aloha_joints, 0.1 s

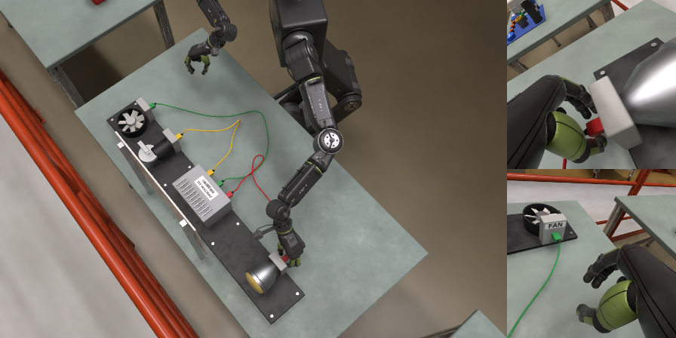R joints 80 10 -87 117 38 -106 125, 421 64 174, 16 26 -95, 93 -35 6, 30, tips 15 24 124, 23 69 125, 6 69 125, -10 40 66, -22 39 60. L joints -31 70 36 61 36 -71 93, 207 842 61, 17 10 -98, 51 -86 0, 31, tips 15 -24 124, 24 -70 126, 6 -70 126, -10 -40 66, -22 -39 59. Torso joints 440. Base. Camera 327 1246 1787, -3 -41 -91, -99 16 -3
[-0.539, 1.217, 0.634, 1.056, 0.630, -1.242, 1.616, 0.32, 0.015, -0.024, 0.124, 0.024, -0.070, 0.126, 0.006, -0.070, 0.126, -0.010, -0.040, 0.066, -0.022, -0.039, 0.059, 1.396, 0.168, -1.520, 2.045, 0.667, -1.843, 2.177, 0.31, 0.015, 0.024, 0.124, 0.023, 0.069, 0.125, 0.006, 0.069, 0.125, -0.010, 0.040, 0.066, -0.022, 0.039, 0.060, 0.440, 0.000, 0.000, 0.000]

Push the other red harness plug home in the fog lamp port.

[-0.566, 1.204, 0.676, 1.088, 0.618, -1.262, 1.615, 0.32, 0.015, -0.024, 0.124, 0.024, -0.070, 0.126, 0.006, -0.070, 0.126, -0.010, -0.040, 0.066, -0.022, -0.039, 0.059, 1.396, 0.168, -1.520, 2.045, 0.667, -1.843, 2.177, 0.31, 0.015, 0.024, 0.124, 0.023, 0.069, 0.125, 0.006, 0.068, 0.126, -0.010, 0.040, 0.066, -0.021, 0.039, 0.060, 0.440, 0.000, 0.000, 0.000]
